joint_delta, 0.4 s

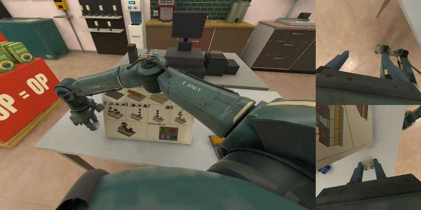R joints 91 -8 -107 54 -79 76 -3, 513 82 69, 0 0 -100, -90 44 0, 31. L joints 105 99 -79 131 106 -111 34, 261 400 247, 0 0 -100, 0 -100 0, 110. Torso joints 351. Base. Head -29 45. Camera 101 -39 502, 62 -34 -70, -48 -88 0

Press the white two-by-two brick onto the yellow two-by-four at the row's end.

R602516557522551589567469 B500500500 E501500
